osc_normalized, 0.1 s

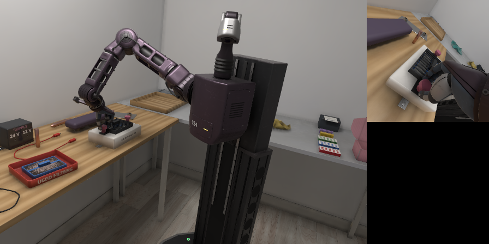R 313 -429 88, -1 0 -100, -88 -47 1, 22, tips 13 20 104, 20 55 106, 5 55 105, -8 35 47, -18 35 43. Base. Camera 708 638 543, -59 -74 -34, -80 59 11

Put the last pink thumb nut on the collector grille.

[0.001, -0.005, 0.000, -0.006, -0.011, -0.330, 0.82, 0.000, 0.000, 0.000, 0.000, 0.000, 0.000, 0.000, 0.000, 0.000, 0.000, 0.000, 0.000, 0.000, 0.000, 0.000, 0.000, 0.000, 0.000]
